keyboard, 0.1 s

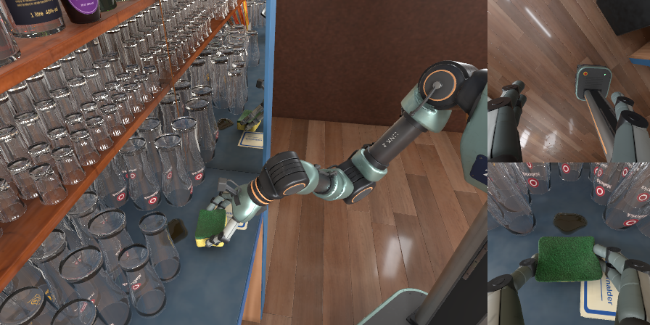R -84 591 512, -69 72 8, 4 -7 100, 77, tips 0 -48 145, 12 45 147, -12 47 146. L 545 443 45, 0 100 0, -55 0 83, 126, tips 0 75 145, 12 -74 147, -12 -74 147. Camera 630, -1 62 78, 100 2 0

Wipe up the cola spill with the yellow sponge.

R> x15
